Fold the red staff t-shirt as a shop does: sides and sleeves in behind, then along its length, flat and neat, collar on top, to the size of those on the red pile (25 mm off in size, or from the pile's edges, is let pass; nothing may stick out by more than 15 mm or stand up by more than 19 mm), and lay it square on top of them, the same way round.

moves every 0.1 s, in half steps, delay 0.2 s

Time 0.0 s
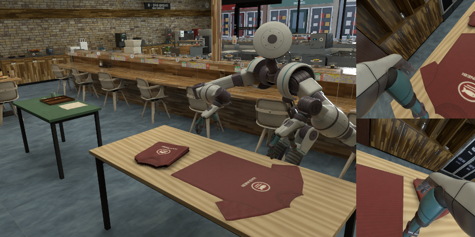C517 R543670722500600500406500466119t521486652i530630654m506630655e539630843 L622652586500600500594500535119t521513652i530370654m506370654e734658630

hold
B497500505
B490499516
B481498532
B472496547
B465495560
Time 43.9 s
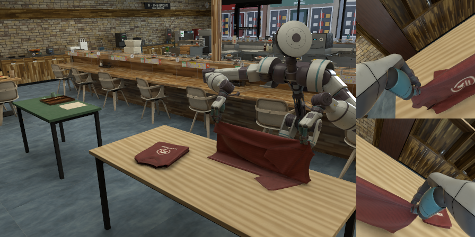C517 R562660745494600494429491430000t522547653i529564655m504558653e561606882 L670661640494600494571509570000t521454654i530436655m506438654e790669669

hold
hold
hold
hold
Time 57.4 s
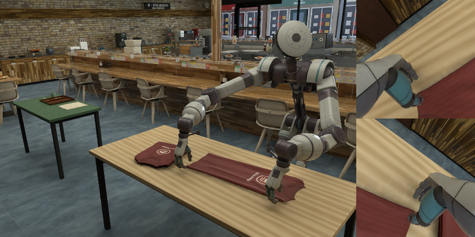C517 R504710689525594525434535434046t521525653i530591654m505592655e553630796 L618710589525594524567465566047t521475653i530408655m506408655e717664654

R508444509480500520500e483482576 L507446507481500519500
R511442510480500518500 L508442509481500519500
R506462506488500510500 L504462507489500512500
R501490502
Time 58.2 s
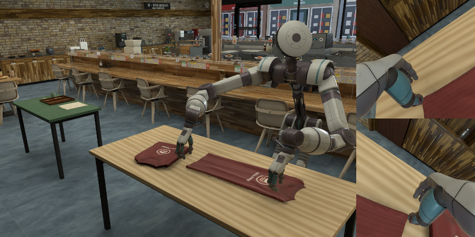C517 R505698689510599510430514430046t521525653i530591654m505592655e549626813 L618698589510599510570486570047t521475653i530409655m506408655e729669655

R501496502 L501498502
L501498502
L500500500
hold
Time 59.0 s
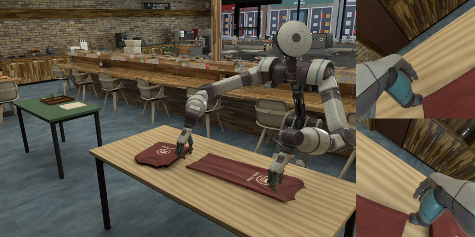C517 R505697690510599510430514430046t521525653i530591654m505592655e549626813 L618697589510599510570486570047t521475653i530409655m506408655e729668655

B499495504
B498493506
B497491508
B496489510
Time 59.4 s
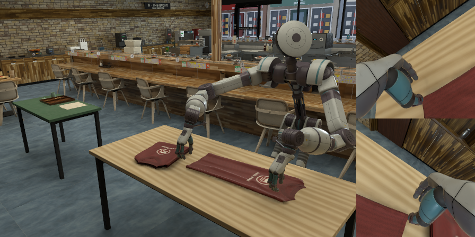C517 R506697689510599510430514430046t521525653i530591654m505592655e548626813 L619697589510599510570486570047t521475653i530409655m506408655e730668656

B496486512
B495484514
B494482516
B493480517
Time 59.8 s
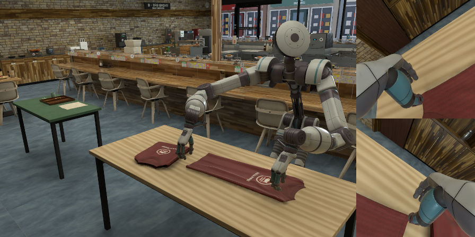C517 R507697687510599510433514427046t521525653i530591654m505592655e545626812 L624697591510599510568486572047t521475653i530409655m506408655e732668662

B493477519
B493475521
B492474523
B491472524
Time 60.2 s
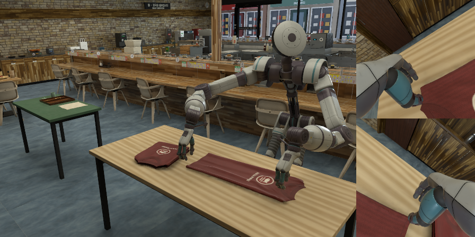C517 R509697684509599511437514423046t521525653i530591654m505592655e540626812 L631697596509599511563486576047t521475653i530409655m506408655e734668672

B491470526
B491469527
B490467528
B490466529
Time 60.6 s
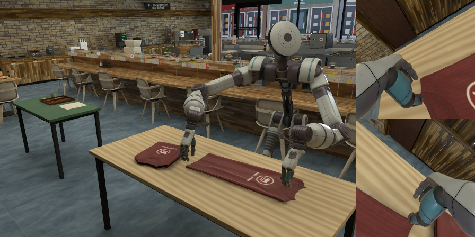C517 R511697681508599511442514419046t521525653i530591654m505592655e533626810 L639697600508599511558486580047t521475653i530409655m506408655e738668685

B489464531
B489463532
B489462533
B489461533
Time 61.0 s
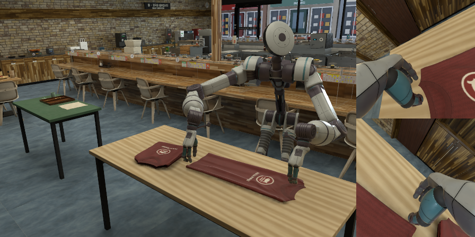C517 R515697676507599512451514414046t521525653i530591654m505592655e525626807 L651697609507599512549486586047t521475653i530409655m506408655e740668702

B488460534
B488460535
B488460536
B488459536
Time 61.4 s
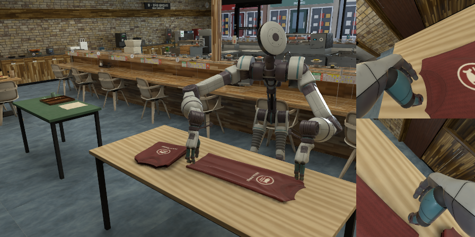C517 R519697672506599513459514410046t521525653i530591654m505592655e516626803 L660697618506599513542486590047t521475653i530409655m506408655e741668720

B488458536
B487458535
B487458535
B488458536
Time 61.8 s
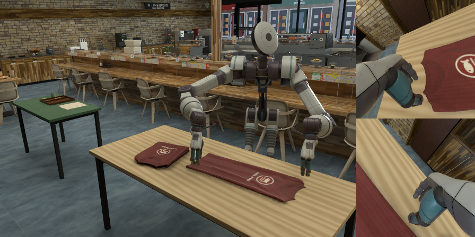C517 R524697668505599513468514406046t521525653i530591654m505592655e507626798 L670697629505599513532486594047t521475653i530409655m506408655e739668739

B488459536
B488459535
B488460535
B488460535
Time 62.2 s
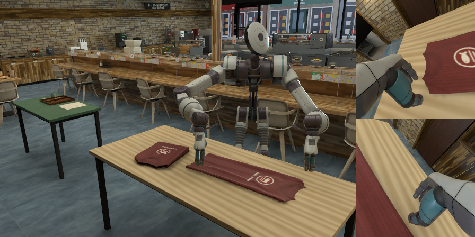C517 R529697665503599514479514403046t521525653i530591654m505592655e499626792 L679697641503599514522486597047t521475653i530409655m506408655e736668758

B489461534
B489462532
B489463531
B489465531
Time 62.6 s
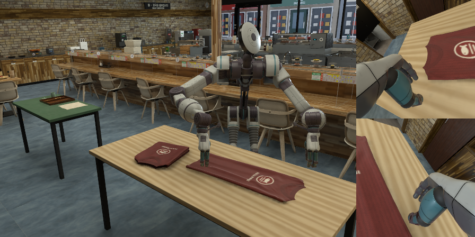C517 R535697662502599514489514402046t521525653i530591654m505592655e492626785 L686697654502599514512486598047t521475653i530409655m506408655e731668776

B490466530
B490467528
B490468527
B491470526
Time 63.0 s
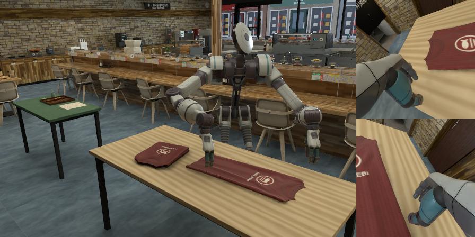C517 R540697660500599514497514401046t521525653i530591654m505592655e486626779 L691697665501599514503486599047t521475653i530409655m506408655e725668791

B492472525
B492474523
B492476521
B493478519
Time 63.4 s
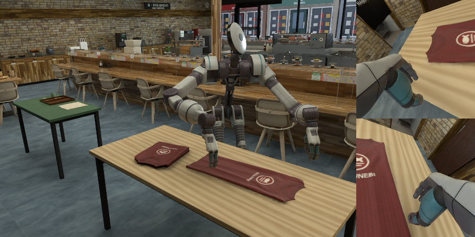C517 R545697658499599514506514401046t521525653i530591654m505592655e482626773 L696697676499599514494486599047t521475653i530409655m506408655e720668803

B494480517
B494481516
B495484514
B496486512
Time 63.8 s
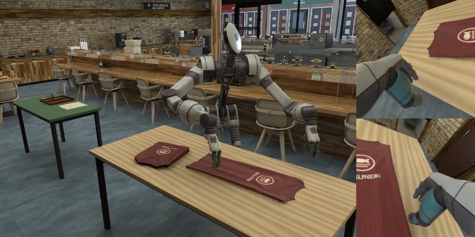C517 R548697658499599514510514402046t521525653i530591654m505592655e479626769 L697697683499599514490486599047t521475653i530409655m506408655e715668811

B496489510
B497491508
B498493506
B499495504
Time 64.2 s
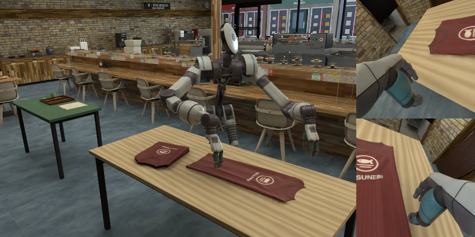C517 R550697658498599514514514402046t521525653i530591654m505592655e478626767 L698697688498599514486486598047t521475653i530409655m506408655e712668816

hold
hold
hold
hold
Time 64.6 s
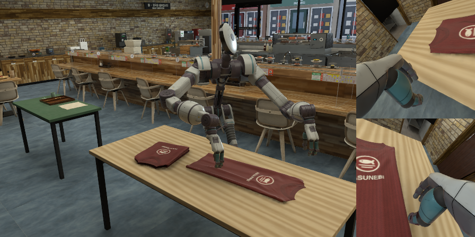C517 R551697657498599514515514402046t521525653i530591654m505592655e477626766 L699697689498599514485486598047t521475653i530409655m506408655e711668817

hold
hold
R502500499500498500500t500497500i500503500m500502500 L491500504500498500500t500502500i500498500m500498500
R503500498t500496500i500504500m500504500 L482500509t500504500i500496500m500496500
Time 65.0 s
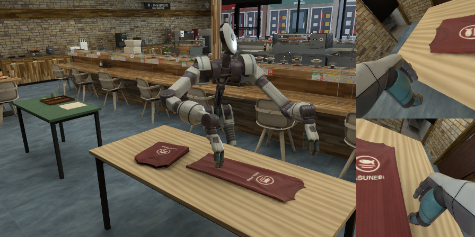C517 R551697657498599514515514402046t521525653i530591654m505592655e477626766 L699697689498599514485486598047t521475653i530409655m506408655e711668817

R505500497499496498500 L470500517500496500500
R504500495497494499500 L461498521499494498500
R506500494497492499500 L450500523499492498500
R507500493499492498500 L443498525497492499500
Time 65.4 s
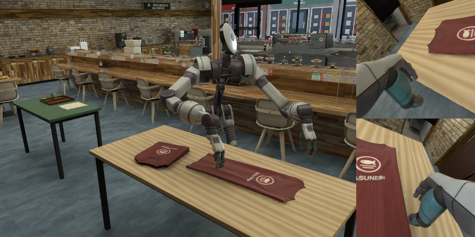C517 R552697657498599513518513402054t521521653i530595654m505596655e478626766 L693697692498599513482487598054t521479653i530405655m506405655e710671819

R509500492499490498500 L433500529497490499500
R512500492497488499500 L427500531499488498500
R513500491497486499500 L423498529500486500500
R513502491497488499500 L424498526500486500500
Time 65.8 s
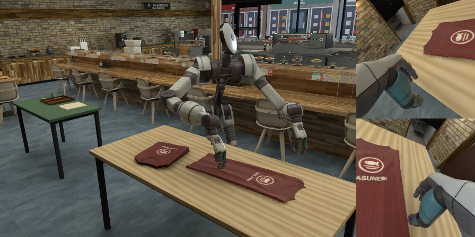C517 R554697655498599512525512404054t521521653i530595654m505596655e479626765 L679697698498599511475489596054t521479653i530405655m506404655e706677822

R512502492497488499500 L425500520499488498500
R514502493497488499500 L427500516499488498500
R514502493496488498500 L431500514497488499500
R514502493496488498500 L432500513497488499500e465514490
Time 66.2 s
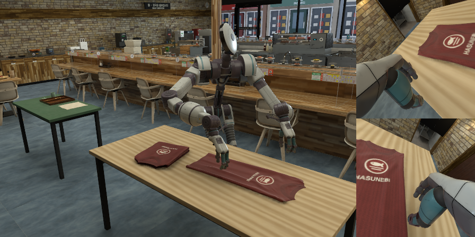C517 R556697653497600509534510407054t521521653i530595654m505596655e481627764 L663697702497600509465491593054t521479653i530405655m506404655e698682821

R511502495497486499500 L433500510499488498500
R513502494499486498500 L434498505499488498500
R513502494499488498500 L435500502499488498500
R516502495497488499500 L436500501497486499500
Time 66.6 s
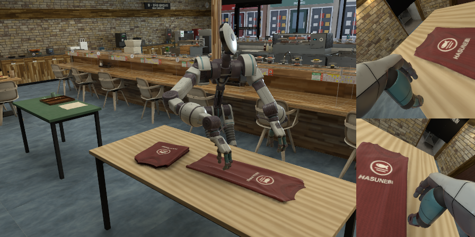C517 R560698652497600507544508411054t521521653i530595654m505596655e483628763 L647696704497600507456493589054t521479653i530405655m506404655e690685819

R516502495497488499500 L437500498497486499500
R515502497496488498500 L439500494499488498500
R515502497496488498500 L441500490499488498500e455500475
R514504496497488499500 L441500490496488498500e456498476
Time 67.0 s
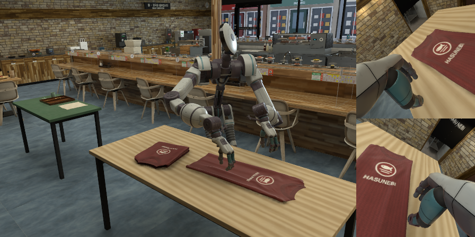C517 R563698651497600505552505415054t521521653i530595654m505596655e485629763 L634696704497600505447494584054t521479653i530405655m506404655e679687815

R514504496499488498500 L442502488496488498500e451498477
R515504497499486498500 L444502484497486499500e448496474
R516510499497484499500 L446510480499484498500
R515516497496484498500 L448520474499484498500
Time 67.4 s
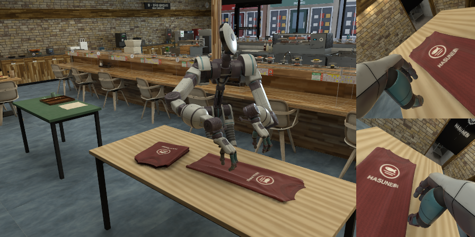C517 R566699650498600503561504421054t521521653i530595654m505596655e488630762 L622697701498600503438497579054t521479653i530405655m506404655e668686809

R515524497498484497500 L450532471499484498500
R516530499499482498500e520512494 L452538470496484498500
R516534499499484498500e523512495 L458538468496486498500
R514532500499486498500 L464538471497488499500
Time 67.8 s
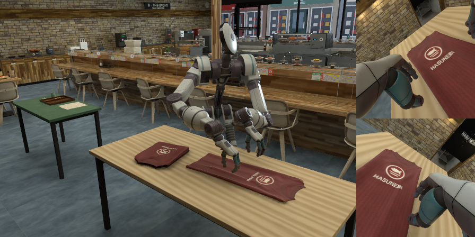C517 R569704649499600501569502428054t521521653i530595654m505596655e491633761 L613703695499600502430498572054t521479653i530405655m506404655e656685805

R512528500499490498500 L472532475497488499500
R510526501499490498500 L475530480499490498500
R507516500 L482520483499494498500e486488485
R503512501498496501500 L490514488497496499500e502488484
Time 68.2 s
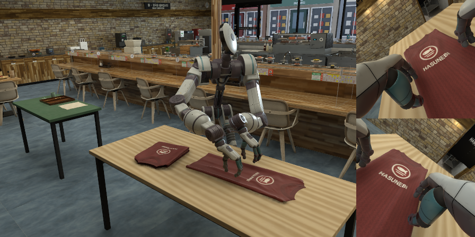C517 R572710649500600501575500434054t521521653i530595654m505596655e496636761 L606710689500600501424499565054t521479653i530405655m506404655e647683802

L496506493
R503502501500498500500
hold
hold
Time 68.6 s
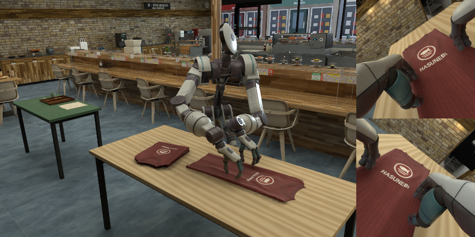C517 R572711649500600500577500436054t521521653i530595654m505596655e497637761 L604711688500600500423500564054t521479653i530405655m506404655e647682800

hold
hold
R500502500 L502500499
R502502499 L502502499
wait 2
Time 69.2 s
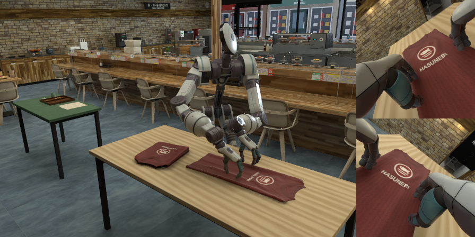C517 R572712649500600500577500436054t521521653i530595654m505596655e497637760 L605712688500600500423500564054t521479653i530405655m506404655e647682800

hold
R500504500 L500502500
R500508500 L500508500
R500512500 L500512500
R499514498 L500516500
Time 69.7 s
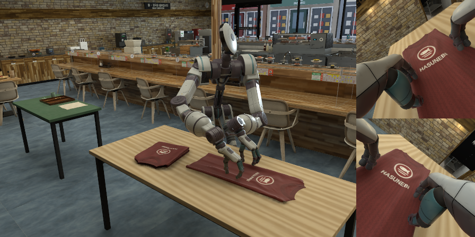C517 R573712649500600500577500436054t521521653i530595654m505596655e498637760 L605712688500600500423500564054t521479653i530405655m506404655e647682800

R499516498 L502516499
R499516498499500498500 L502516499
R499516498 L500516500
R499516498 L500516500
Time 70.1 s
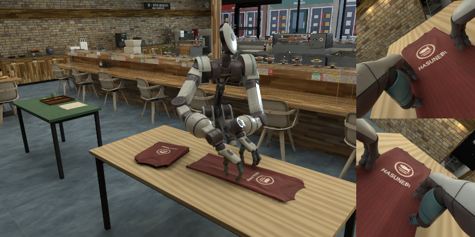C517 R573715649500600500577500436054t521521653i530595654m505596655e499639761 L605715687500600500423500564054t521479653i530405655m506404655e647683801

R500516500 L500516500
R500516500 L500514500
R500514500 L500514500
R500512500 L500510500
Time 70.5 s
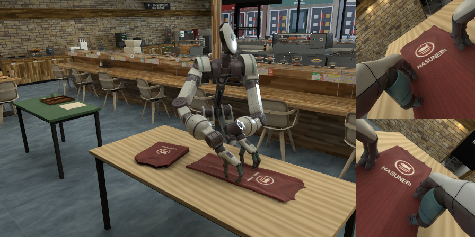C517 R572719649500600500577499436054t521521653i530595654m505596655e500641761 L605719687500600500423500564054t521479653i530405655m506404655e646684802

Rm501500500 L500508500
hold
hold
Rt501500500
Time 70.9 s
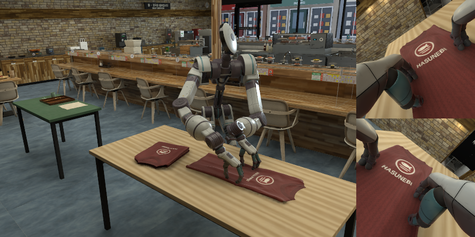C517 R573720649500600499577499436054t521521653i530595654m506595654e501641761 L605719687500600499423501564054t521479653i530405655m506405654e646684802

Rt501502500i500499500m500499500 Lt500497500i500502500m500502500
Rt501505500i500496500m499495500 Lt500494500i500506500m500505500
hold
Rt500505500i500496500m500495500 Lt500494500i500506500m500505500
Rt500504500i500496500m500495500 Lt500495500i500506500m500505500
Rt500504500i500496500 Lt500495500i500506500m500505500
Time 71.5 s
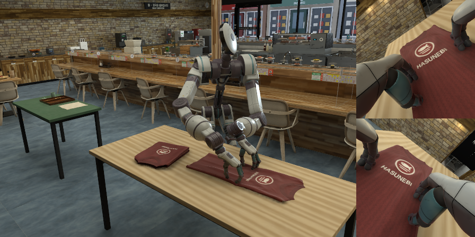C517 R573720649500600499577499436048t521523653i530592654m506591654e501641761 L605719687500600499423501564046t521476653i530410655m506409654e646684802

Rt500505500i500496500m500496500 Lt501495499i500507499m500505500
Rt500505500i500496500m500495500 Lt501494499i500507499m500505500
Rt500506499i500496500 Li500506500m500504500
Ri500496500m500495500 Lt500496500i500504500m500504500
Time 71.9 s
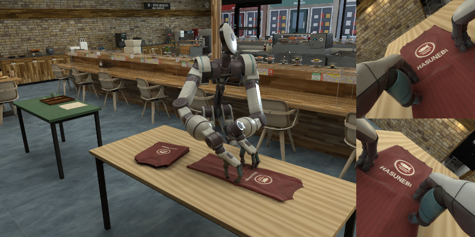C517 R573719649500600500577499436039t521527654i530587654m506586654e501641761 L605720687500600499423501564033t521470653i530418654m506416654e646684802

Rt500505500i500496500m500495500 Li500505500m500504500
Ri500496500 Lt500496501i500506500m500504501
Rt500504500i500496500m500495500 Lt500495500m500504500
Rt501506500i500496500m500495500 Lt500494500i500506500m500505500
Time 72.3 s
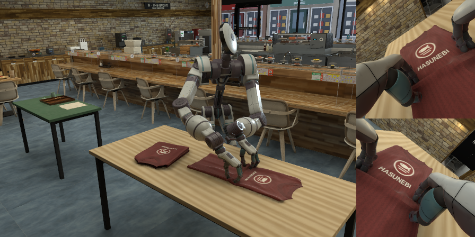C517 R573720649500600499577499436031t521530653i530582654m506581654e501641761 L605719687500600499423501564027t521468653i530423655m506420654e646684802

Ri500496500m500495500 Lt500493500i500507500m500505500
Rt500506500i500496500m500495500 Lt500493499i500507499m500505500
Rt500506500i500496500m500495500 Lt500493499i500508499m500505500
Rt500506500i500496500m500495500 Lt500495499i500507499m500505500
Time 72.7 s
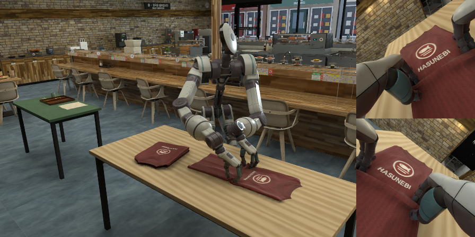C517 R573719649500600499577499436022t521534654i529578654m506576655e500641761 L605719687500600499423501564016t521464654i530429655m506425655e646684802

Rt500507499i500495500m500495500 Lt500498500i500507500m500505500
Rt500508499i500495500m500494500 Li500507499m500506500
Rt500505499i500495500m500494499 Li500503499m500506499
Rt500502500i500494500m500494500 L500510500m500506499
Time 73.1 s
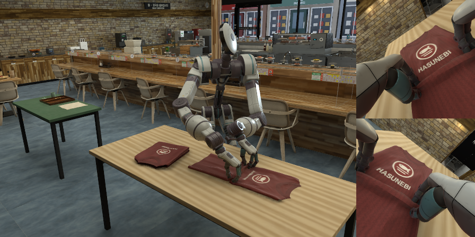C517 R573719649500600499577499436012t521539654i529572655m506570655e501641761 L605719687500600499423501564010t521463654i530434656m506431655e646684802

Ri500494500m500494500 Lm500506499
Ri500493499m500494499 Lt500494499i500503499m500501499
Ri500492499m500494499 Lt501480495i499511496m500505497
R497510499t501511497i500494498m500496498 Lt503467489i499520492m501509495
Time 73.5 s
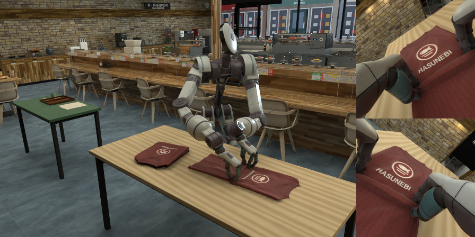C517 R573719649501600499577499436007t521539654i529567655m506565655e501641761 L605719687500600499423501564007t521464654i530438655m506434655e646684802

Rt503526492i500486494m501492496 Lt505458482i498526487m501513493
Rt505539485i499478489m501487493 Lt505459483
Rt505543482i499477488m501486493 Li499526487m501512494
Ri498477488
